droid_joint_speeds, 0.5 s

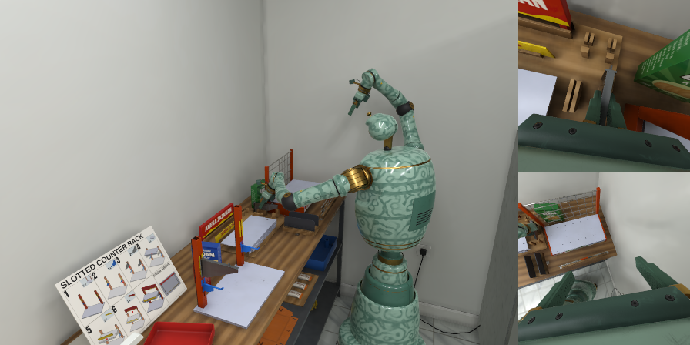R joints 155 25 -85 77 -126 145 -27, 416 -141 599, 49 0 -87, 39 -90 21, 110. L joints 63 45 -55 84 68 -96 -90, 626 380 67, 44 25 -86, 51 -86 0, 12. Torso joints 321. Base. Camera -935 1446 900, 79 -53 -31, -57 -82 -3

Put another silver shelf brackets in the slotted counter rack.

[0.00, 0.00, 0.00, 0.00, 0.00, 0.00, 0.00, 0.00, 0.10, 0.18, 0.09, 0.28, 0.31, -0.19, -0.15, 1.00, 0.000, 0.000, 0.000, 0.000]
